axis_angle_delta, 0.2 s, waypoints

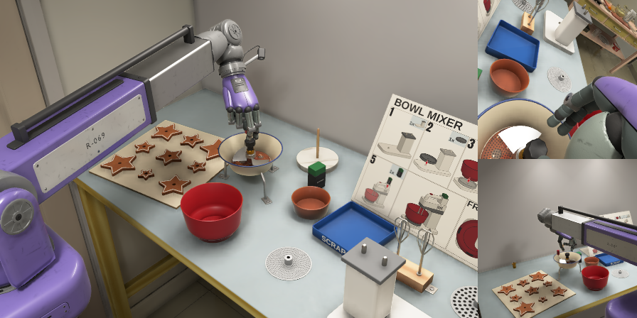R 673 38 1019, 0 0 -100, -46 -89 0, 33, tips 15 24 122, 24 71 123, 7 71 123, -9 32 78, -18 32 70. Base. Camera -107 -759 1683, 57 61 -56, 71 -71 -5

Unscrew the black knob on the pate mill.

position: 0.0 0.0 -1.0; rotation: 0.09 -0.02 -1.00 4.5; gripper: 3.2; thumb: 0.0 0.0 0.0; index: 0.0 0.0 0.0; middle: 0.0 0.0 0.0; ring: 0.0 -0.1 -0.2; little: 0.1 0.0 0.0
base: 0.0 0.0 0.0
